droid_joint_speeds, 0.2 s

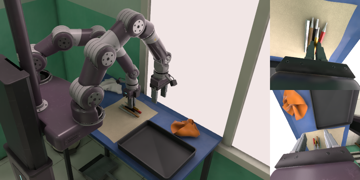R joints 7 26 21 98 0 35 -98, 450 -238 216, -1 0 -100, -100 -1 1, 60. L joints -28 59 23 67 0 30 -61, 473 -33 43, 1 0 -100, 100 1 1, 11. Torso joints 794. Base. Camera -444 -913 1041, 60 56 -58, 69 -72 1

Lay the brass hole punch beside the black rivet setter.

[0.00, 0.00, 0.00, 0.00, 0.00, 0.00, 0.00, 0.36, 0.01, 0.04, -0.01, -0.03, 0.00, 0.00, 0.00, 1.00, 0.000, 0.000, 0.000, 0.00]
